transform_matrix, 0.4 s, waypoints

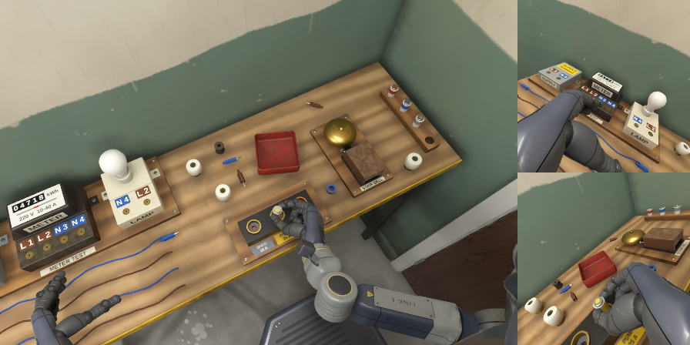R 397 -4 79, 73 43 -52, 50 -87 -2, 6, tips 15 33 124, 15 63 125, 7 45 63, -10 42 56, -22 42 51. L 400 401 171, 56 -60 -57, -73 -69 0, 96, tips 15 12 123, 21 -106 124, 4 -106 125, -13 -107 122, -28 -104 102. Base. Camera 169 142 854, 39 -17 -90, -45 -89 -2
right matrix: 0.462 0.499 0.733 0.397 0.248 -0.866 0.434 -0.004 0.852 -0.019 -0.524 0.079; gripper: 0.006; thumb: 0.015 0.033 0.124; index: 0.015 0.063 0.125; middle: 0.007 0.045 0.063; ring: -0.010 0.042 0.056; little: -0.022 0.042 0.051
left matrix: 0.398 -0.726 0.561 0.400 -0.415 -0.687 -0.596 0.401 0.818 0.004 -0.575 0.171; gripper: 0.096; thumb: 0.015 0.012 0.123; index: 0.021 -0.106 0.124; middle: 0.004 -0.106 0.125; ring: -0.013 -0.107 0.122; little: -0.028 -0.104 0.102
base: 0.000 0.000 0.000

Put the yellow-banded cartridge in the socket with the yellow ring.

right matrix: 0.464 0.498 0.732 0.396 0.247 -0.867 0.433 -0.003 0.850 -0.020 -0.526 0.071; gripper: 0.000; thumb: 0.019 0.064 0.110; index: 0.021 0.032 0.111; ring: -0.010 0.043 0.056; little: -0.021 0.042 0.051
